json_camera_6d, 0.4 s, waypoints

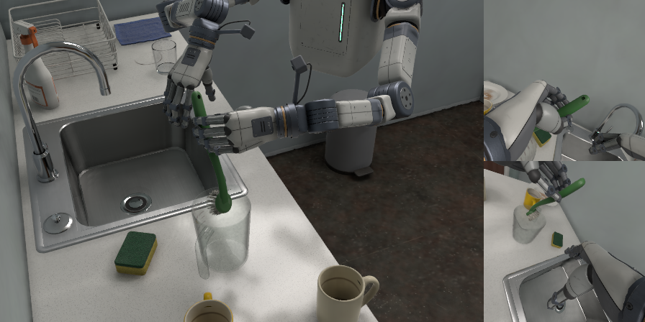R -99 -116 1214, 3 78 63, -51 55 -66, 96, tips 15 -12 123, 21 106 124, 4 106 125, -13 107 122, -28 104 102. L -71 -76 1041, -82 -4 57, 56 -28 78, 20, tips 16 -32 123, 21 -66 125, 4 -66 125, -13 -66 121, -28 -64 110. Camera 1807, -3 -78 -63
{"right": {"position": [-0.099, -0.116, 1.214], "rotation": [0.858, 0.298, -0.419, -0.513, 0.551, -0.659], "gripper": 0.096, "thumb": [0.015, -0.012, 0.123], "index": [0.021, 0.106, 0.124], "middle": [0.004, 0.106, 0.125], "ring": [-0.013, 0.107, 0.122], "little": [-0.028, 0.104, 0.102]}, "left": {"position": [-0.071, -0.076, 1.041], "rotation": [-0.131, -0.959, -0.253, 0.557, -0.282, 0.781], "gripper": 0.020, "thumb": [0.016, -0.032, 0.123], "index": [0.021, -0.066, 0.125], "middle": [0.004, -0.066, 0.125], "ring": [-0.013, -0.066, 0.121], "little": [-0.028, -0.064, 0.110]}}

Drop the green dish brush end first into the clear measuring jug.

{"right": {"position": [-0.099, -0.116, 1.214], "rotation": [0.858, 0.298, -0.419, -0.513, 0.550, -0.659], "gripper": 0.096, "thumb": [0.015, -0.012, 0.123], "index": [0.021, 0.106, 0.124], "middle": [0.004, 0.106, 0.125], "ring": [-0.013, 0.107, 0.122], "little": [-0.028, 0.104, 0.102]}, "left": {"position": [-0.068, -0.013, 1.091], "rotation": [-0.132, -0.959, -0.252, 0.558, -0.282, 0.780], "gripper": 0.005, "thumb": [0.017, -0.052, 0.116], "index": [0.021, -0.053, 0.121], "middle": [0.005, -0.059, 0.122], "ring": [-0.012, -0.065, 0.122], "little": [-0.028, -0.063, 0.110]}}
